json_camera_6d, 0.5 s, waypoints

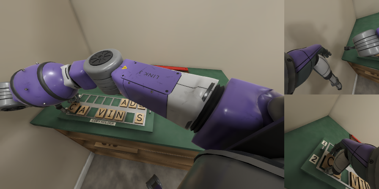R -357 58 484, 5 67 74, 15 -74 66, 49, tips 15 14 124, 23 78 125, 6 78 125, -11 43 56. L -472 70 208, 0 68 73, 64 56 -52, 96, tips 15 12 123, 21 -106 124, 4 -106 125, -13 -107 122. Base. Head -40 47. Camera 447, 0 -68 -73
{"right": {"position": [-0.357, 0.058, 0.484], "rotation": [-0.987, -0.081, 0.139, 0.154, -0.740, 0.655], "gripper": 0.049, "thumb": [0.015, 0.014, 0.124], "index": [0.023, 0.078, 0.125], "middle": [0.006, 0.078, 0.125], "ring": [-0.011, 0.043, 0.056]}, "left": {"position": [-0.472, 0.070, 0.208], "rotation": [0.765, -0.472, 0.439, 0.644, 0.559, -0.523], "gripper": 0.096, "thumb": [0.015, 0.012, 0.123], "index": [0.021, -0.106, 0.124], "middle": [0.004, -0.106, 0.125], "ring": [-0.013, -0.107, 0.122]}, "base": [0.000, 0.000, 0.000], "head": [-0.701, 0.822]}

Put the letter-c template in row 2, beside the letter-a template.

{"right": {"position": [-0.359, 0.066, 0.494], "rotation": [-0.987, -0.088, 0.132, 0.154, -0.744, 0.650], "gripper": 0.034, "thumb": [0.016, 0.034, 0.121], "index": [0.022, 0.067, 0.124], "middle": [0.006, 0.068, 0.123], "ring": [-0.011, 0.043, 0.056]}, "left": {"position": [-0.472, 0.070, 0.208], "rotation": [0.765, -0.472, 0.439, 0.644, 0.559, -0.523], "gripper": 0.096, "thumb": [0.015, 0.012, 0.123], "index": [0.021, -0.106, 0.124], "middle": [0.004, -0.106, 0.125], "ring": [-0.013, -0.107, 0.122]}, "base": [0.000, 0.000, 0.000], "head": [-0.700, 0.822]}
